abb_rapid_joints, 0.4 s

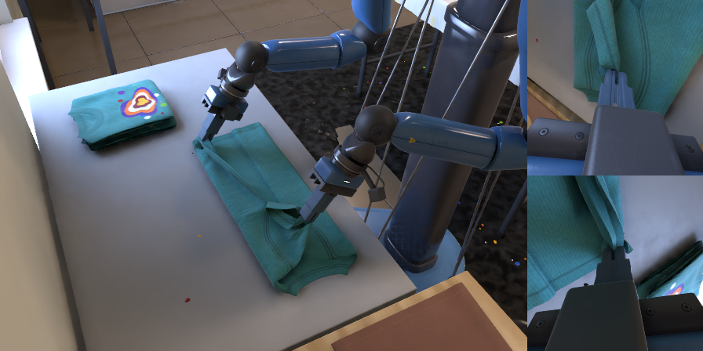R joints 1 -17 117 1 -66 -92, 454 -221 35, 57 0 -82, 82 0 57, 3. L joints -30 -28 130 -17 -72 -59, 361 127 64, 56 0 -83, -83 0 -56, 2. Torso joints 654. Base. Camera 725 684 832, -30 -64 -71, -90 43 0
T_ROB_R: MoveAbsJ [1.4,-17.1,117.1,1.0,-65.5,-91.5], vmax, fine, tool0;
T_ROB_R: g_MoveTo 2.5;
T_ROB_L: MoveAbsJ [-29.6,-28.4,129.9,-17.1,-71.5,-59.3], vmax, fine, tool0;
T_ROB_L: g_MoveTo 2.2;
Set_torso [654.0];
Set_base [0.0,0.0,0.0];

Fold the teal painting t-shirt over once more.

T_ROB_R: MoveAbsJ [1.3,-19.3,115.6,0.9,-58.7,-91.6], vmax, fine, tool0;
T_ROB_R: g_MoveTo 0.0;
T_ROB_L: MoveAbsJ [-32.4,-31.2,123.8,-21.7,-61.3,-52.3], vmax, fine, tool0;
T_ROB_L: g_MoveTo 3.0;
